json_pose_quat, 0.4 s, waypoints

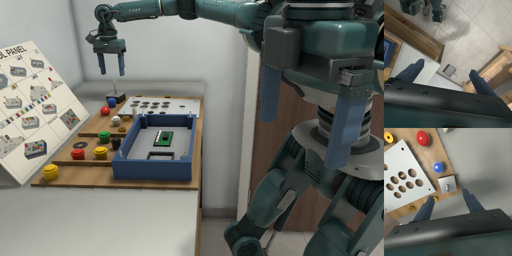R 477 -610 128, 0 0 -100, 82 -57 0, 69. L 335 290 256, 0 0 -100, 0 100 0, 110. Base. Camera 546 537 401, -29 -86 -42, -95 32 -1
{"right": {"position": [0.477, -0.610, 0.128], "rotation": [0.001, 0.886, 0.463, -0.001], "gripper": 0.069}, "left": {"position": [0.335, 0.290, 0.256], "rotation": [0.000, 0.000, 1.000, 0.000], "gripper": 0.110}, "base": [0.000, 0.000, 0.000]}

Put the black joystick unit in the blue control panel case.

{"right": {"position": [0.476, -0.610, 0.037], "rotation": [0.002, 0.886, 0.464, -0.001]}, "left": {"position": [0.335, 0.289, 0.256]}}
